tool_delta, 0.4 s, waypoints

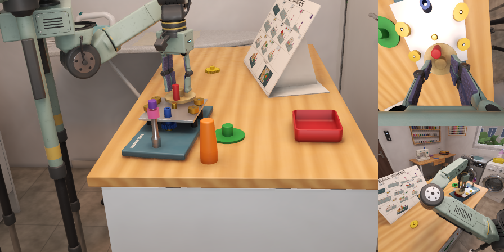R -51 372 1152, 0 100 0, -87 0 49, 42. Base. Camera 473, -3 40 92, 100 6 0

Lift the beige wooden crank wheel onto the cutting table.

R500500511500500500500 B500500500
